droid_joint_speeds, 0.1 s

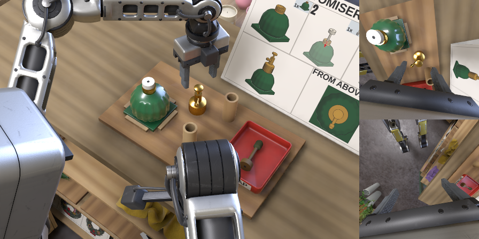R joints 117 6 -69 83 -64 115 -92, 341 19 261, 0 0 -100, 0 100 0, 110. L joints -24 128 15 80 -54 84 110, 432 464 132, 0 0 -100, 94 33 0, 62. Torso joints 345. Camera 267 -225 883, 11 60 -79, 99 -16 1

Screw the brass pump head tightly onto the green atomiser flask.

[0.00, 0.00, 0.00, 0.00, 0.00, 0.00, 0.00, 0.00, -0.21, -0.14, -0.13, 0.25, -0.14, -0.46, 0.09, 0.43, 0.000]
